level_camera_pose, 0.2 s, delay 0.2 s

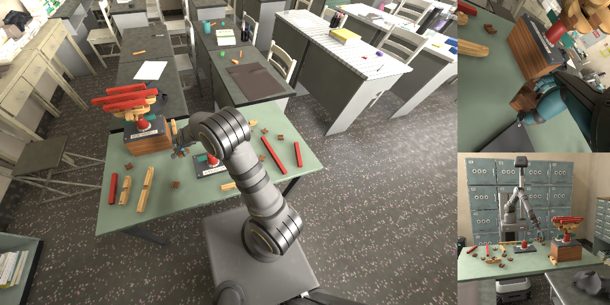R -231 658 474, 2 100 0, -68 1 74, 52, tips 14 7 105, 18 72 104, 3 72 105. Base. Head -17 55. Camera 766, 0 82 58, 100 0 0
R442664368502600500432501574052t500500500i500500500m500500500 B500500500 E500500

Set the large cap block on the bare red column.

R468656368504600499459503591038t500508500i500496500m500498500
